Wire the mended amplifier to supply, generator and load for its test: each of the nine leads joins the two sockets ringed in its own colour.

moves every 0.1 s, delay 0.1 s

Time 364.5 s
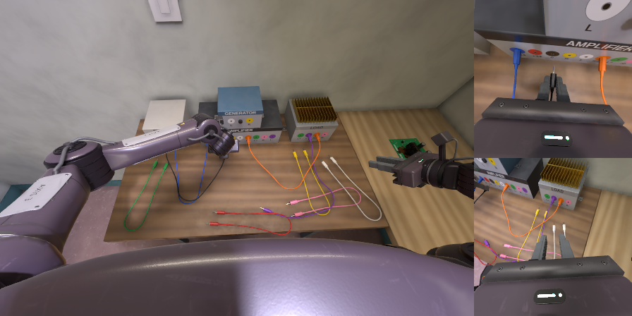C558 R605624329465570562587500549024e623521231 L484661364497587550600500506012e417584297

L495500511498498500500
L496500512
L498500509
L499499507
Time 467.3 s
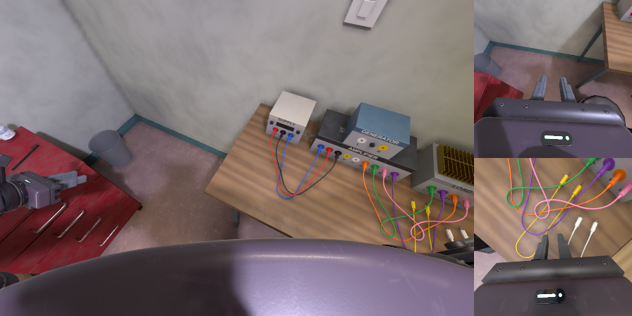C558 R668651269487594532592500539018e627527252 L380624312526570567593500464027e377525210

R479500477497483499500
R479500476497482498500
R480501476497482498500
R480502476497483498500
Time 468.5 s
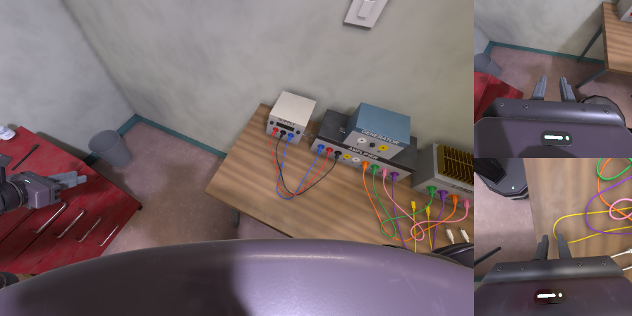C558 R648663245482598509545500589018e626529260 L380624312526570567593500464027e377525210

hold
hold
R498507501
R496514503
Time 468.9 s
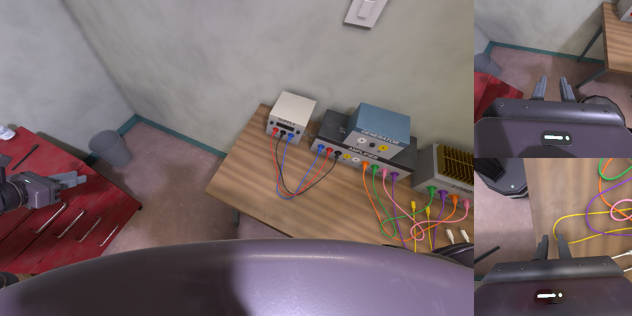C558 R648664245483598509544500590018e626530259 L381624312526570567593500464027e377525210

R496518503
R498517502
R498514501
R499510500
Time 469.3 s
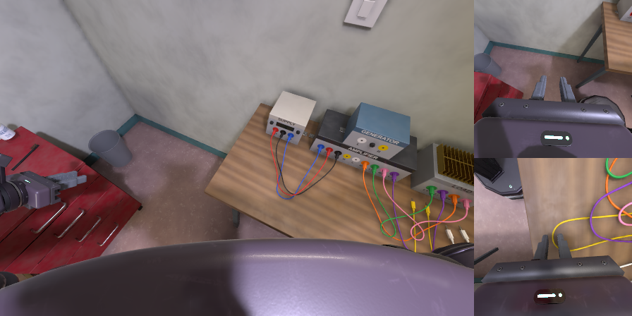C558 R646671246482598509544500590018e628534257 L380624312526570567593500464027e377525210

hold
R500501499
R500500499500500500482
hold
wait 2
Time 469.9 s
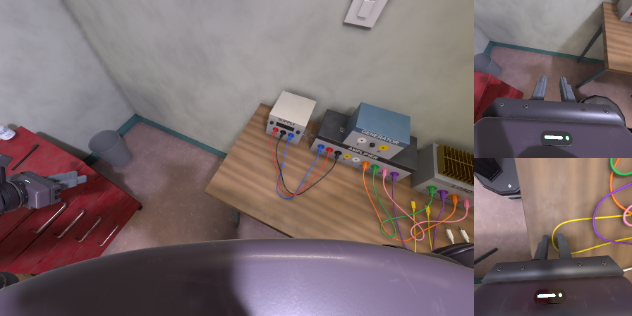C558 R646673246483598509544500590018e628537257 L381624312526570567593500464027e377525210

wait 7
R500500499
hold
hold
R495498491
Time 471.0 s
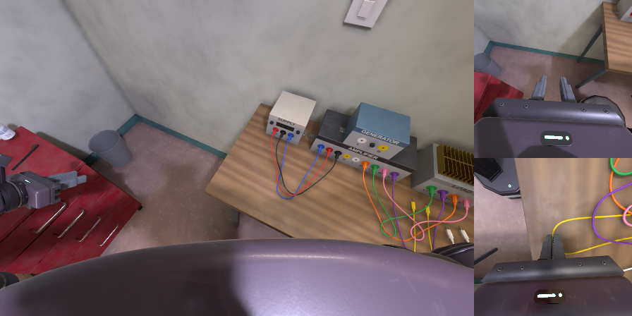C558 R646673246483598509544500590003e628537256 L381624312526570567593500464027e377525210

R491497482
R489497477
R488498475
R486498473
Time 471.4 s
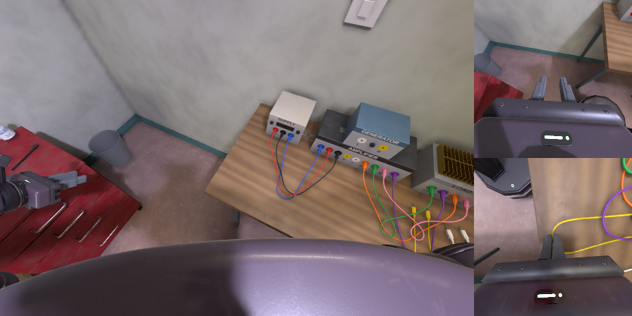C558 R644673240483598509544500590003e628537256 L380624312526570567593500464027e377525210

R486499473
R487500474
R487500475
R487500474
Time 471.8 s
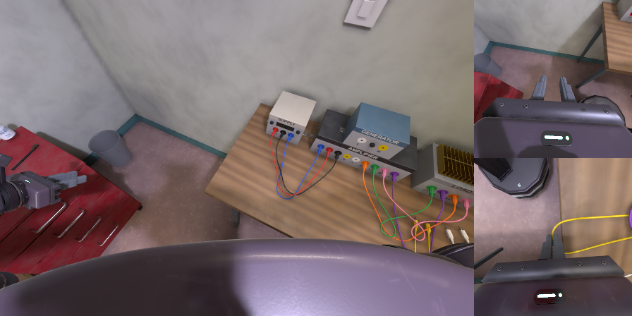C558 R638672229483598509544500590003e629539255 L381624312526570567593500464027e377525210

R487499474
R486500474
R487500474
R487500474
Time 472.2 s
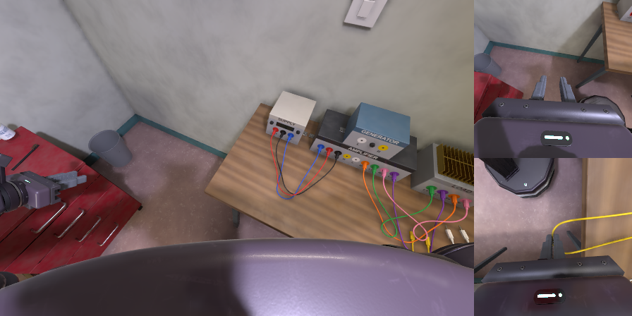C558 R632672218483598509544500590003e630543253 L381624312526570567593500464027e377525210

R487500475
R487500475
R488500475
R489500479
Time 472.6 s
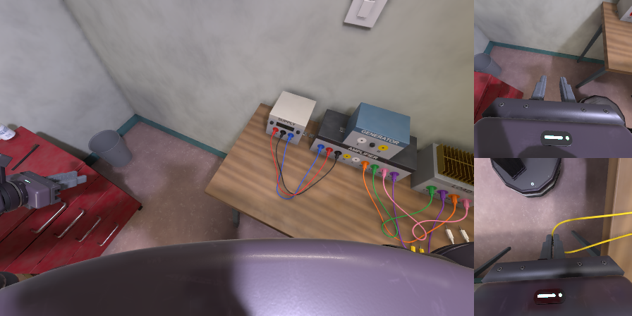C558 R627672206483598509544500590003e630549249 L381624312526570567593500464027e377525210

R492500484
R496500491
hold
hold
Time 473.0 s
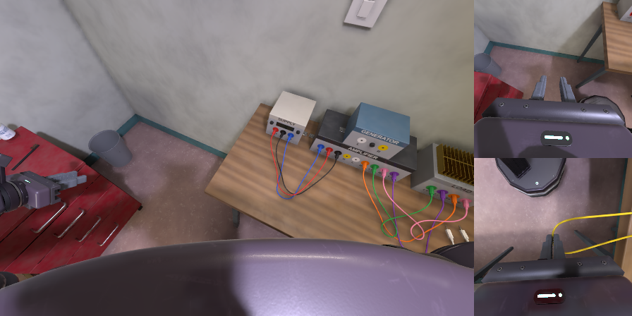C558 R623673199483598509544500590003e630553246 L381624312526570567593500464027e377525210

hold
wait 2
R500500501
hold
hold
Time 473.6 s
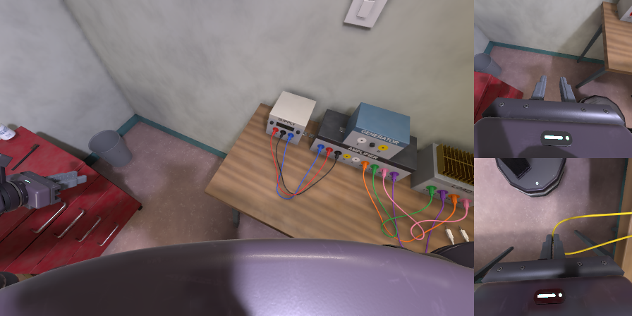C558 R623673200483598509544500590003e630553246 L381624312526570567593500464027e377525210

hold
R493499502500503500500
R485499505500507500500
R479499508500510500500
R475498511500511500500
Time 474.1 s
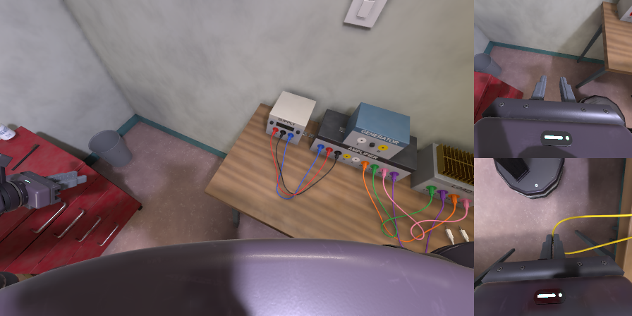C558 R620672201483598510549500587003e630552247 L380624312526570567593500464027e377525210

R471498515500513500500
R468498518500516501500
R468498521500516501500
R469498522500516500500
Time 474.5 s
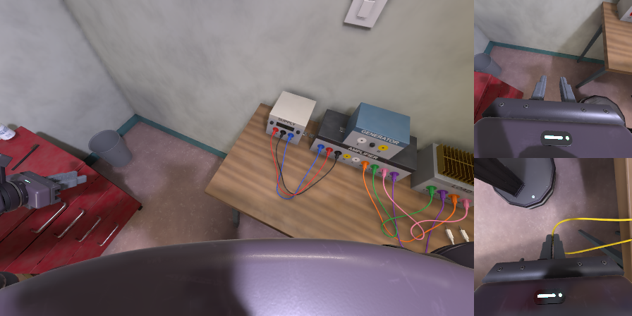C558 R608672207485598513566500575003e630550248 L381624312526570567593500464027e377525210

R471498524500516500500
R473499526500516500500
R475499528500516500500
R476500529500516500500
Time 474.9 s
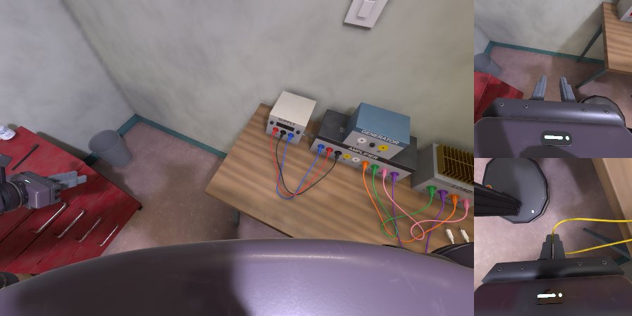C558 R594671217489598516582500557003e630549249 L381624312526570567593500464027e377525210

R478500531501516500500
R480500532501516501500
R482500534500516501500
R484500534500516500500
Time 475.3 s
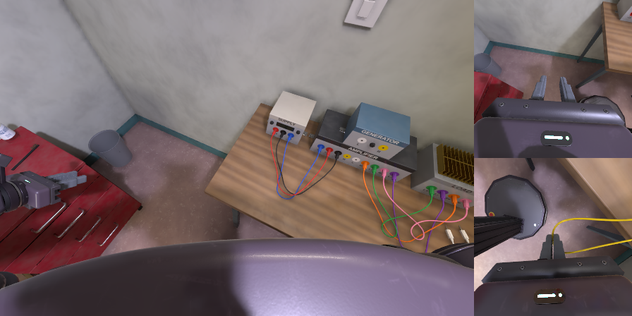C558 R584671231493598519594500535003e630549250 L381624312526570567593500464027e377525210

R486500535500516500500
R488500536500516500500
R491500536500516500500
R493500537500516500500
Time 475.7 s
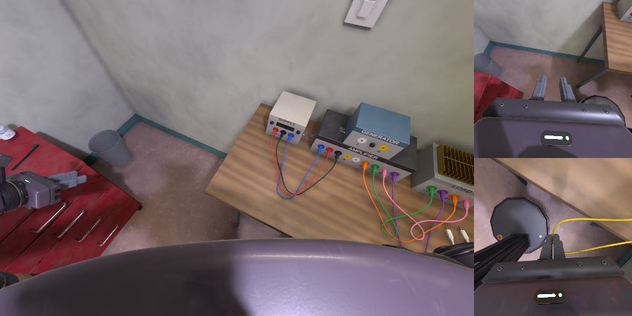C558 R577671247498598520599500510003e630548251 L381624312526570567593500464027e377525210

R495500537500516500500
R497500537500516500500
R498500537500516500500
R500500537500516500500
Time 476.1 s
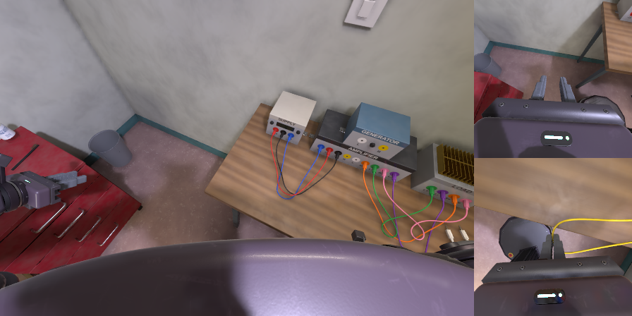C558 R575671264503598520599500486003e630548251 L381624312526570567593500464027e377525210

R503500537500516501500
R505500536499516501500
R507502532499514500500
R507504527500512499500
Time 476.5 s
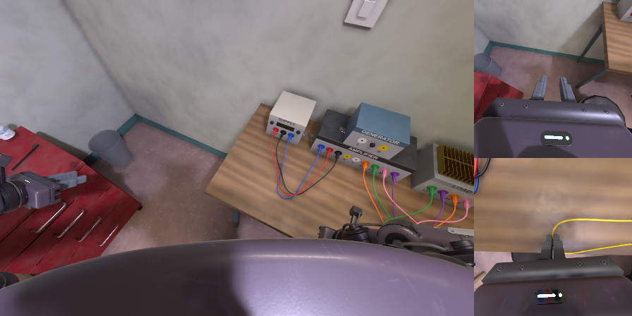C558 R575671281507598519593501462003e630553252 L381624312526570567593500464027e377525210

R506504521500510500500
R505503517500509500500
R504503513500506500500
R503502508500504500517
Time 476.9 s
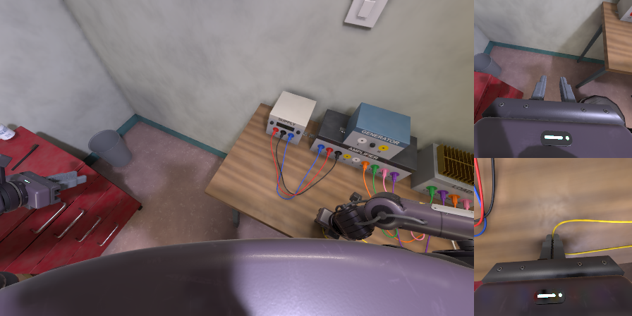C558 R577672291510598517585500448003e629560253 L381624312526570567593500464027e377525209

R501501503
R500500500
hold
hold
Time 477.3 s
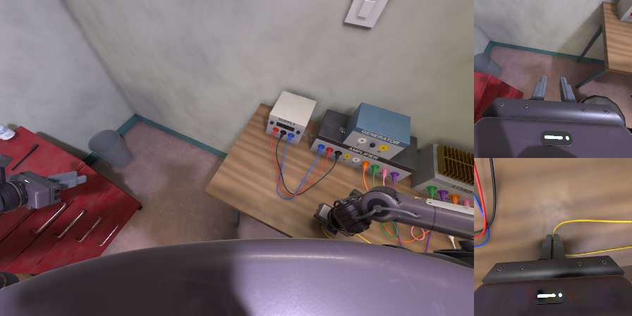C558 R578673294511598516583500445003e629562254 L381624312526570567593500464027e377525209

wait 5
R501500499
hold
hold
hold
R501489499500500500506
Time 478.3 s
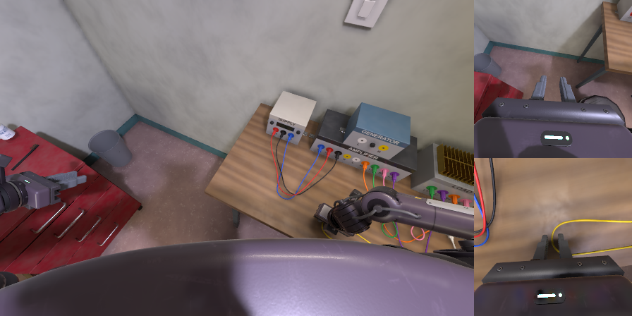C558 R578673294511598517583500445020e629562254 L381624312526570567593500464027e377525209

R501478499
R504468499501498499500
R510462498502497499500
R523464497503496498500
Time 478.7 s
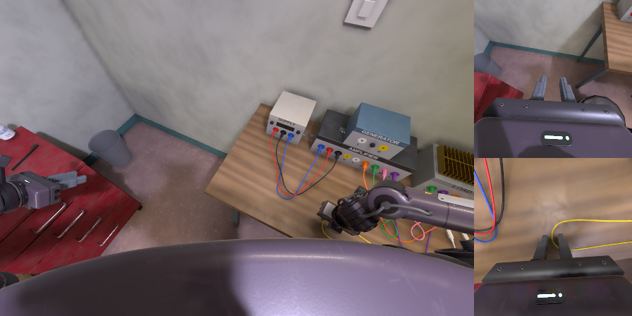C558 R579665294511598517584500446020e630555253 L381624312526570567593500464027e377525209

R536471495503494498500
R544482493503494499500
R549492493503494499500
R552497494504494498500
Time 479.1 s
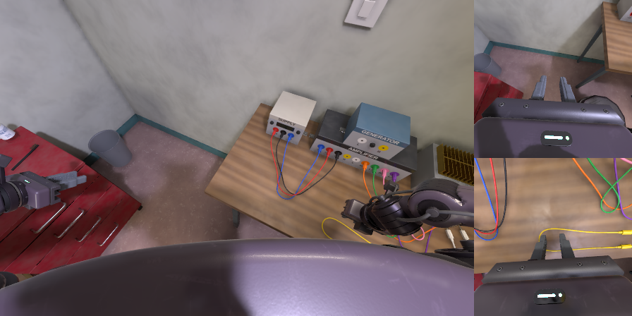C558 R593652292512597522588500452026e627527249 L381624312526570567593500464027e377525210

R552499494504494498500
R552499494504494498500
R551499493504494498500
R551500493504494499500
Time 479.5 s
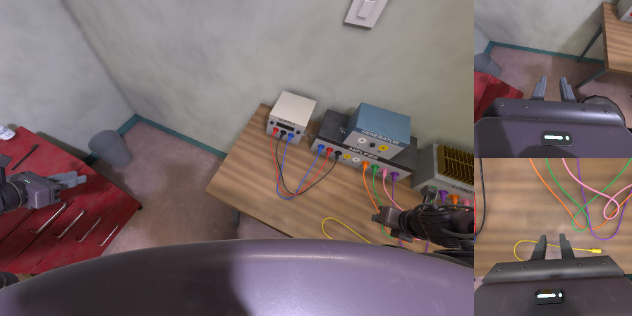C558 R615651290512595529592500461026e622514247 L381624312526570567593500464027e377525210

R551500493504494499500
R550499493504494498500
R550499493504494498500
R550500493504494499500
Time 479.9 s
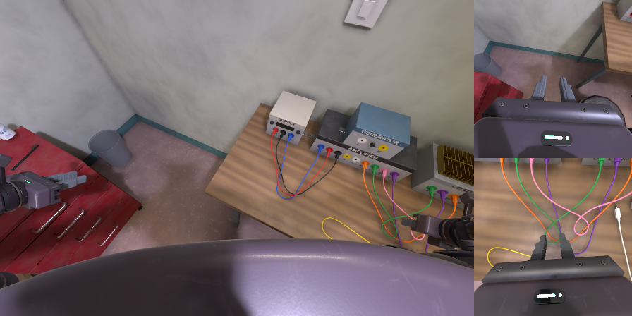C558 R638651288511593535595500470026e621513246 L381624312526570567593500464027e377525210

R550500493504494499500
R550499493504494499500
R550499493504494499500
R550502493504494499500
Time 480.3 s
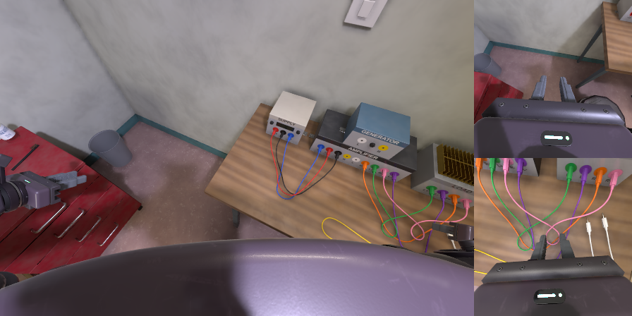C558 R660651285508590542598500479026e624519246 L381624312526570567593500464027e377525210

R548505493504495499500
R541512494504495499500
R532519495503496499500
R518523498502497499500
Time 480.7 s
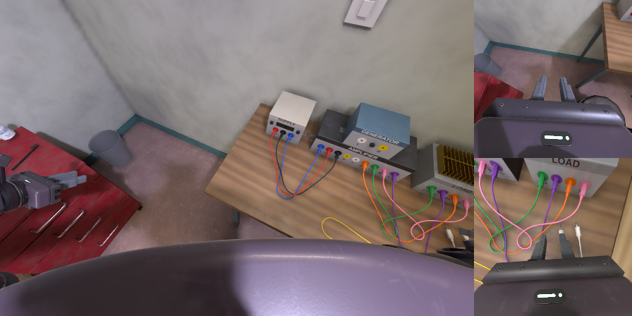C558 R681654283505588547599501488026e629533246 L380624312526570567593500464027e377525210

R506521499502498499500
R501512499
hold
hold
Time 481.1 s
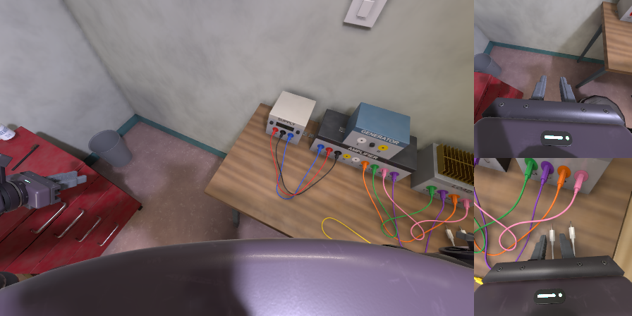C558 R685663283503587550600501492026e630547248 L380624312526570567593500464027e376525210

R499499499
hold
hold
R499499499
R498498499
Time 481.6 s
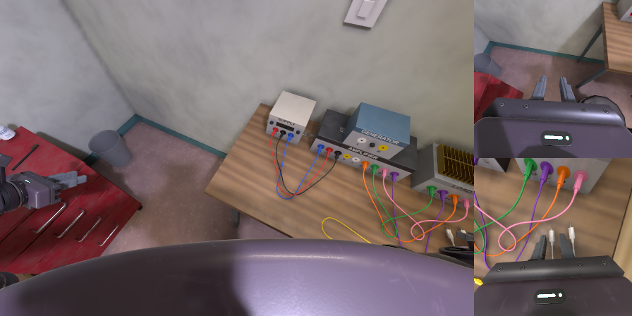C558 R685663283504587550600500492026e630547248 L380624312526570567593500464027e377525210

hold
hold
hold
R499506501500502500500
R498514503500504500500
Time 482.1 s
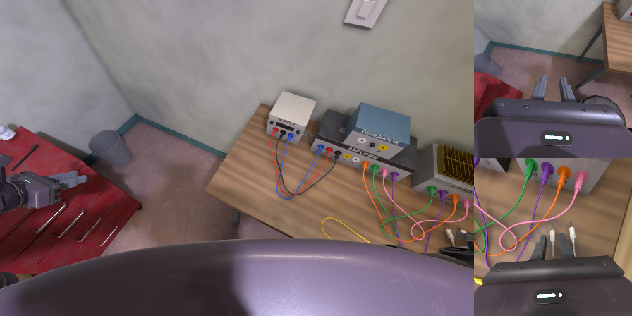C558 R685662283504587550600500492026e630546248 L380624312526570567593500464027e377525210

R498517504500504500500
R499516502500503499500
R499514500
R500509499500501500500
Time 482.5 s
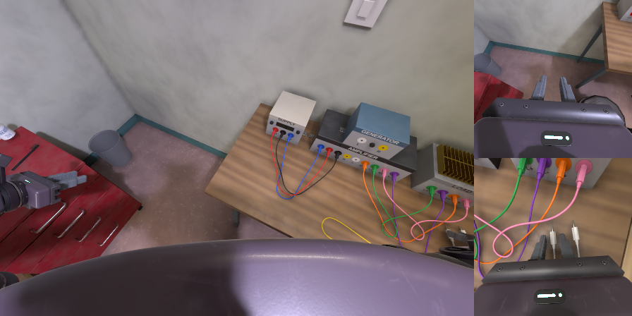C558 R685669284507587549599500486026e630551249 L380624312526570567593500464027e377525210

R500504499
R499501499
R499500499
hold
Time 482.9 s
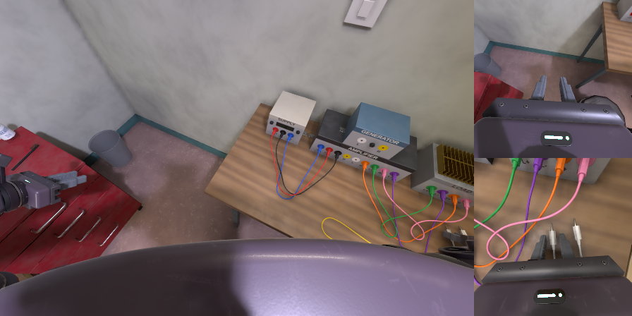C558 R685672284507587549599500486026e630554249 L380624312526570567593500464027e377525210

hold
R499499499500500500474
hold
R500499499
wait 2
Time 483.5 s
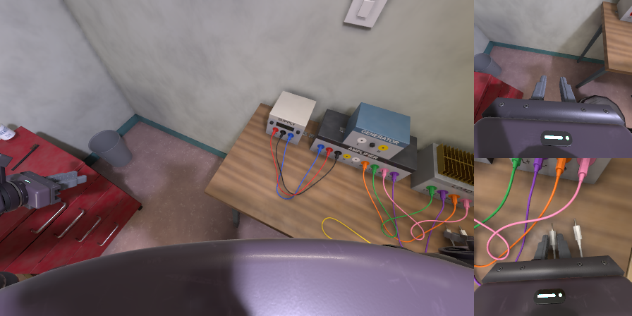C558 R685672285507587549599500486013e630555249 L380624312526570567593500464027e377525210

hold
R499498499
R499491498
R498481496
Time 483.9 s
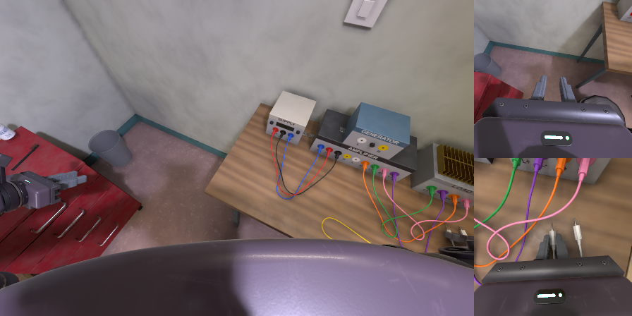C558 R684672284507587549599500485012e630554249 L380624312526570567593500464027e377525210

R492472495
R483467494500501500500
R472467495500502500500
R462470497500504500500
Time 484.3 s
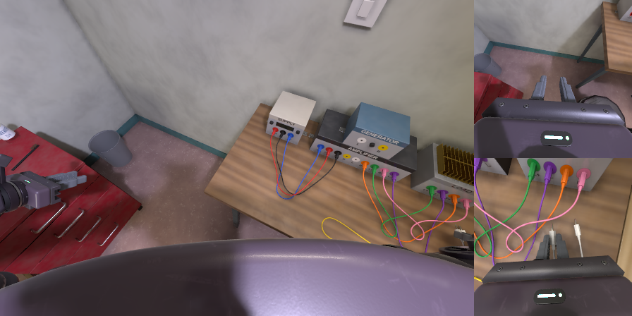C558 R680660282508587549599500484012e629540246 L380624312526570567593500464027e376525210

R456476500500505500500e489458497
R453481503500505501500e488465500
R453486508500504501500
R453490514500505501500
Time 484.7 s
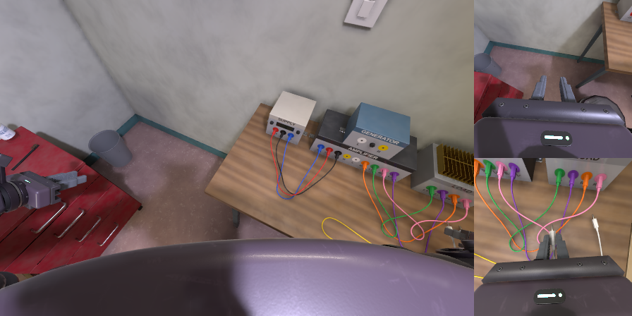C558 R661650283512587548597499477012e625521244 L381624312526570567593500464027e377525210

R455494519500505501500
R457496522501505500500
R458497525501505500500
R458498526500505500500
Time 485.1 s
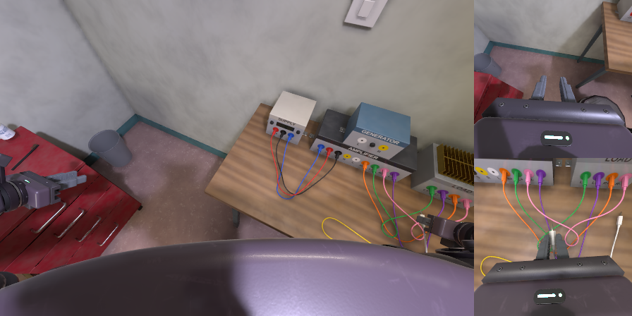C558 R641647292516587548595500469012e622514243 L381624312526570567593500464027e377525210

R459499527500505501500
R461500529500505501500
R465502532500505500500
R469504537500505500500
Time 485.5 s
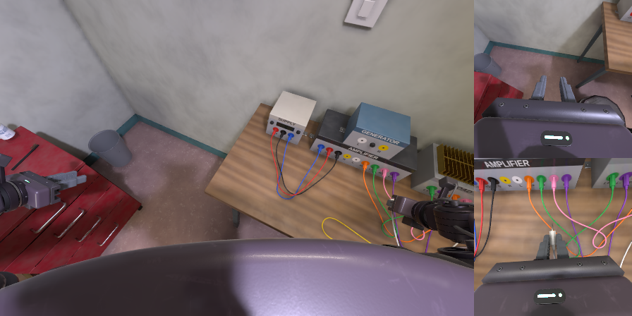C558 R623647304519587546592500462012e623516243 L381624312526570567593500464027e377525210

R477507541500505500500
R484510544500504500500
R489513544
R494515542500501500500
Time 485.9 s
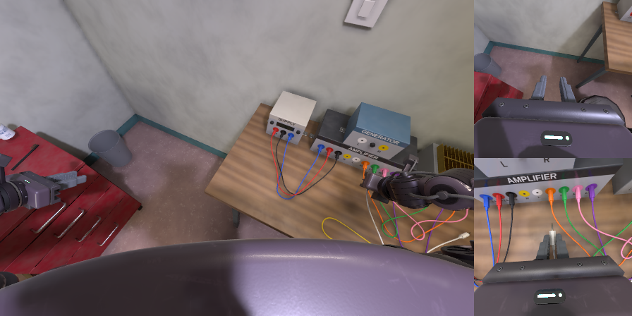C558 R613651323522587545590500456012e629532247 L381624312526570567593500464027e377525209

R498517536
R502517529
R504515520
R505513513
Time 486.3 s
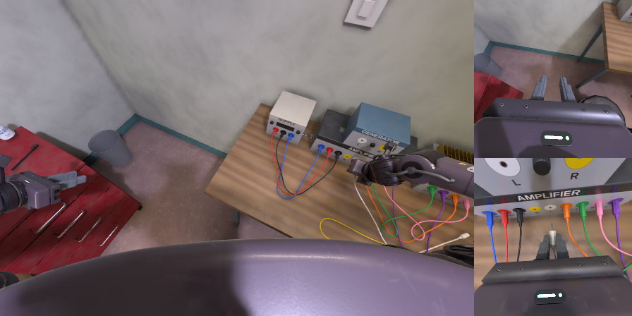C558 R612659338522587544590500456012e630551253 L381624312526570567593500464027e377525209

R504507506
hold
R500499499
hold
R500500500
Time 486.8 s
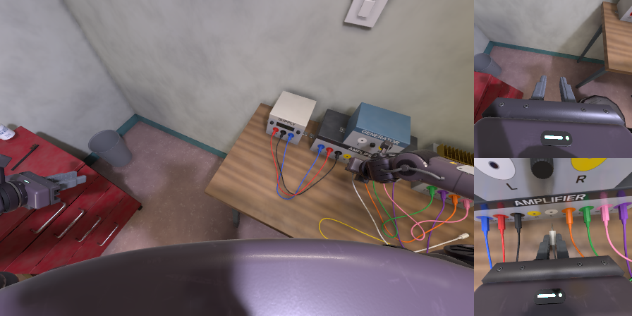C558 R614661341522587545590500456012e629556255 L381624312526570567593500464027e377525209

R503500505
R506499510500499500500
R505499510
R505500507
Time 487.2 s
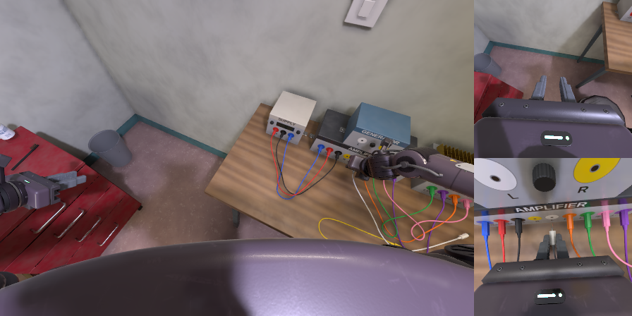C558 R615661344522587545590500456012e629558256 L381624312526570567593500464027e377525209

R504500506
R504499506
R503499506
R503499507
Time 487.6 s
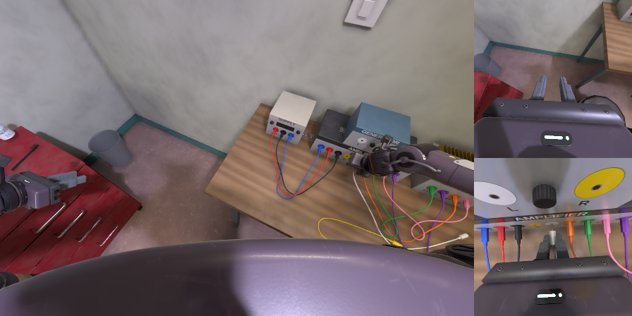C558 R616662347522587544590500457012e629560257 L381624312526570567593500464027e377525209

R504499507
hold
hold
hold
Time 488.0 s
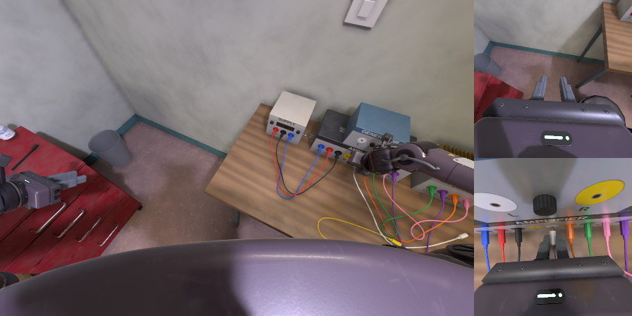C558 R617661348522587544590500456012e628561258 L381624312526570567593500464027e377525210

hold
hold
R502499503501500500500
R503498506
R505497509502500499500
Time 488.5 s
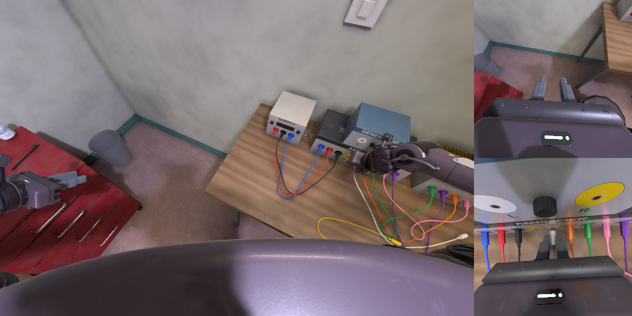C558 R617661348522587544590500456012e628561258 L381624312526570567593500464027e377525210

R506496510503501499500
R507495512504501499500
R509495514
R508494514
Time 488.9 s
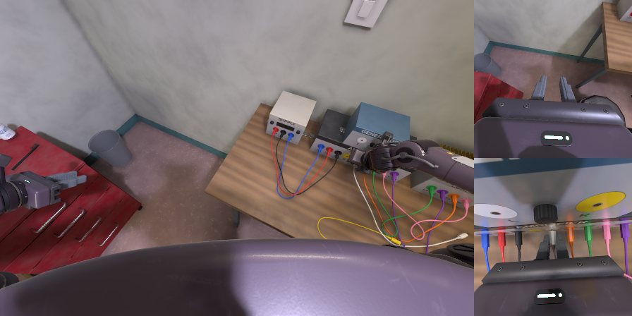C557 R618661350522587544590500456012e628562259 L381624312526570567593500464027e377525210

hold
R504496507503501499500
R502498503502501499500
R500499500501500500500
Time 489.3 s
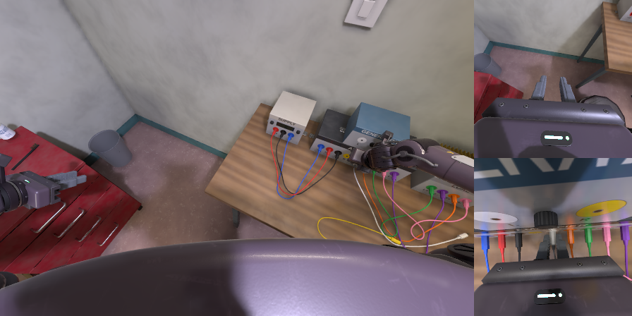C558 R618661351522587544590500456012e628562259 L381624312526570567593500464027e377525210

R499499498
R498500497
hold
hold
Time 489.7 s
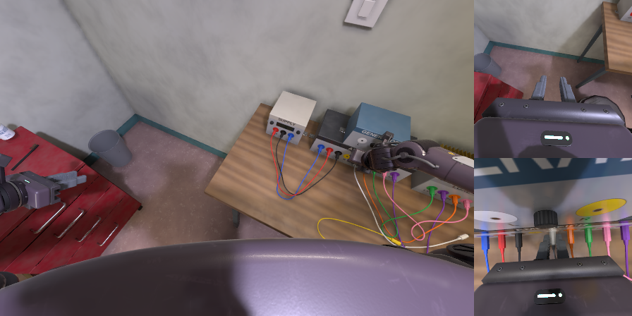C558 R618661350522587544590500456012e628562258 L381624312526570567593500464027e377525209

R498499498500500500512
hold
hold
hold
hold
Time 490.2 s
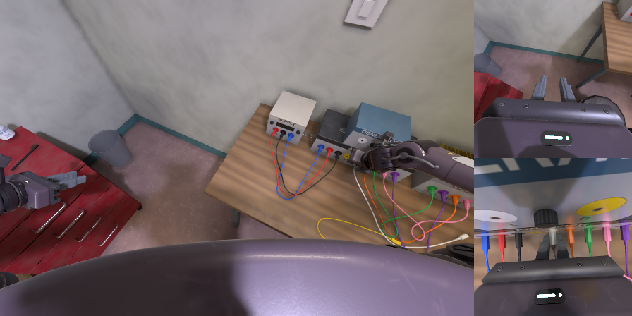C558 R618661350522587545590500456019e628562258 L381624312526570567593500464027e377525209

R501500498
R500496496 L505501498500501500500
R497487492 L514504497499503501500
R494477488500498500500 L525508495498505501500
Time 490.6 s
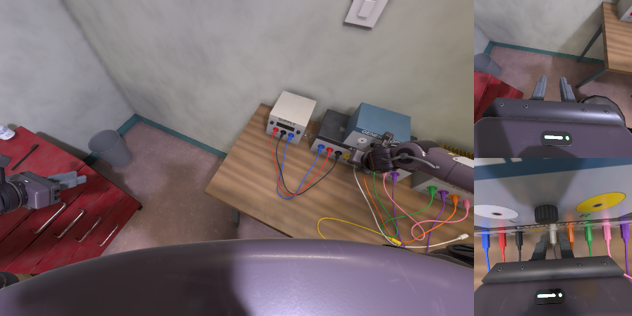C558 R618661349522587544590500456024e628561257 L381624312526570567593500464027e377525209

R493471485501496500500 L534510493497507501500
R493471485502492499500 L540512492497509502500
R493477488504486499500 L545514492497510502500
R494482491505483499500 L547515491496510502500
